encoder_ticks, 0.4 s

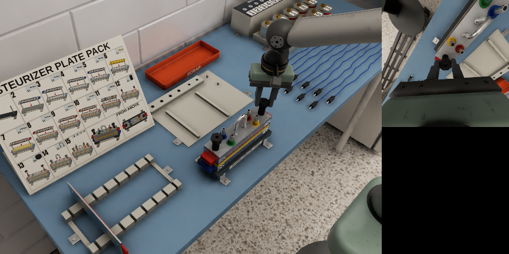R joints 2 11 20 104 -4 66 -115, 475 119 1015, 0 1 -100, 72 69 0, 29. Torso joints 433. Base. Camera 95 825 1724, 47 -50 -73, -70 -71 4
2074,2174,2274,3226,2005,2799,738,29,433,0,0,2048

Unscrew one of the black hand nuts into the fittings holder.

2051,2172,2248,3226,2006,2800,950,49,433,0,0,2048
